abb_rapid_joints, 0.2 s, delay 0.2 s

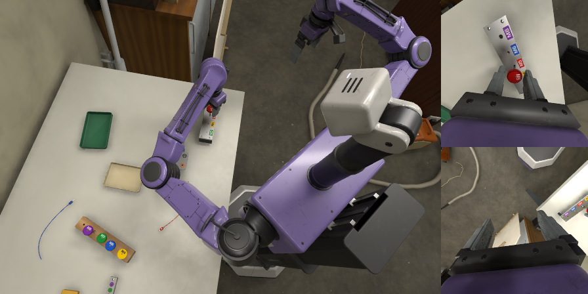R joints 155 77 58 118 -4 -146 101, 367 -337 269, 0 0 -100, 0 100 0, 94. L joints 75 12 112 91 -52 -139 -137, 470 -18 91, 0 0 -100, -100 -10 0, 40. Torso joints 649. Base. Camera 110 334 949, 24 -30 -92, -66 -75 7
T_ROB_R: MoveAbsJ [155.5,76.6,57.8,117.6,-3.9,-145.9,100.7], vmax, fine, tool0;
T_ROB_R: g_MoveTo 94.0;
T_ROB_L: MoveAbsJ [75.1,12.1,112.1,90.9,-51.6,-139.3,-137.5], vmax, fine, tool0;
T_ROB_L: g_MoveTo 39.8;
Set_torso [648.6];
Set_base [0.0,0.0,0.0];

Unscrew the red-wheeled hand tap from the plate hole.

T_ROB_L: MoveAbsJ [75.3,12.1,111.9,90.8,-51.7,-138.9,-137.3], vmax, fine, tool0;
T_ROB_L: g_MoveTo 23.8;
